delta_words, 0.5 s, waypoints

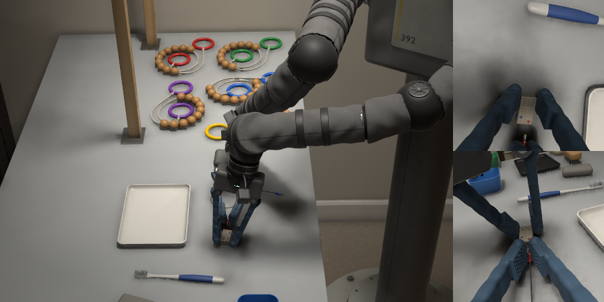R -26 1122 1233, -14 34 -93, -99 0 15, 3. L -31 1126 1173, -22 96 -19, -97 -19 17, 19. Camera 1146, -2 61 80, 100 3 0

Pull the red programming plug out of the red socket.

R left 5 up 21 away 3 tipaway 1 ccw 1 tipleft 3 close 3 L up 1 open 11
